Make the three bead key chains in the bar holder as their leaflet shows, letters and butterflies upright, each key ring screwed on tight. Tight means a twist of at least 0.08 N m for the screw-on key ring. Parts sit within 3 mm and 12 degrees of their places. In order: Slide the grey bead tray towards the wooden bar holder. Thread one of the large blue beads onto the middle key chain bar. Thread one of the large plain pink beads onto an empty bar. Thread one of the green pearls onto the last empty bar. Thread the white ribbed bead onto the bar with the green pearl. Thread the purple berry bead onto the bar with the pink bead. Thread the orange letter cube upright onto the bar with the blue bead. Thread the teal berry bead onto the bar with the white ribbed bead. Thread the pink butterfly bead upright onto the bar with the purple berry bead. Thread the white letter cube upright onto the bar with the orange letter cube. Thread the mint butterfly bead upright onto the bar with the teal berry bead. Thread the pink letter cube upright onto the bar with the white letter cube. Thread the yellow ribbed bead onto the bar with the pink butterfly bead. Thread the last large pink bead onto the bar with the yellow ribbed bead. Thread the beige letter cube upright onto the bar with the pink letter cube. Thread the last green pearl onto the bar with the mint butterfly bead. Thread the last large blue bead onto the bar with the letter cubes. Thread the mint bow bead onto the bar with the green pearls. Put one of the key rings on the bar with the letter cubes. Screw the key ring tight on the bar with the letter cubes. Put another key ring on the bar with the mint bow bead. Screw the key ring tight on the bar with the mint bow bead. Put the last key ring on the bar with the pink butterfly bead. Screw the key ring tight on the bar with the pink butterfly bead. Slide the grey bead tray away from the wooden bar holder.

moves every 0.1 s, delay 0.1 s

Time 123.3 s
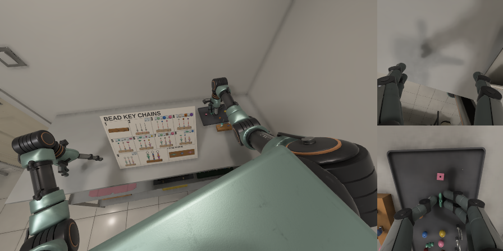C554 R541664397500600500477500597012t500485646i512514647m488514647e558605319 L371650301500600500590500544126t500575645i512426647m488426647e406616233

Rt500506500i500494500m500494500
Rt500501499i500494499m500493499
R500494499t500504498i500497498m500496498
R500485499t500506497i500496498m500496498
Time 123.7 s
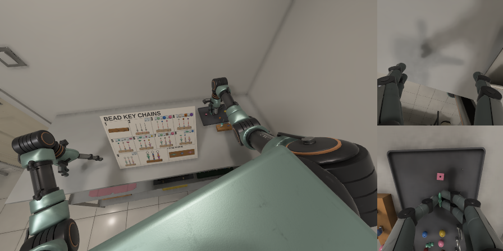C554 R541664397500600500477500597003t500488646i512509647m488509648e558605319 L371650301500600500590500544126t500575645i512426647m488426647e406616233

R500483499i500498498m500498498
Ri500497499
R501497499t500505498
hold
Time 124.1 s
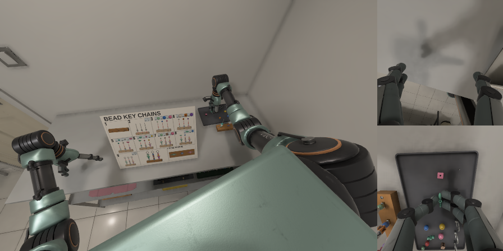C554 R541659397499600500477500597003t500490645i512510647m488509647e559605319 L371650301500600500590500544126t500575645i512426647m488426647e406616233

hold
R504489490
R508479481500501500500
R512470473500502500500
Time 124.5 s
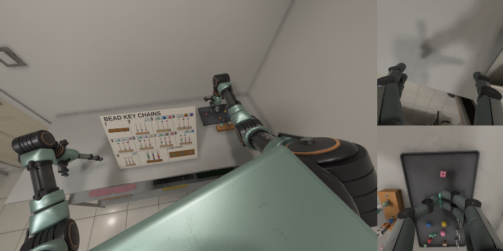C554 R543656394500600500478500597003t500490645i512510647m488509647e561605318 L371651301500600500590500544126t500575645i512426647m488426647e406616233

R515463466500503500500
R516461463500504500500
R516463462
R515471466499502500500
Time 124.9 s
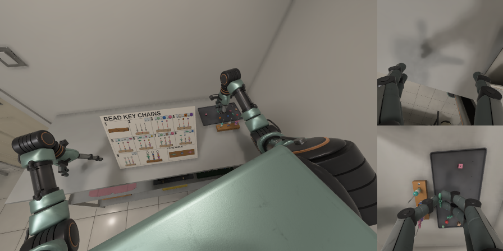C554 R548641380500600501482499598003t500490645i512510647m488509647e576607311 L371650301500600500590500544126t500575645i512426647m488426647e406616233

R513481471499502500500
R508497482
R504507491
R501507496
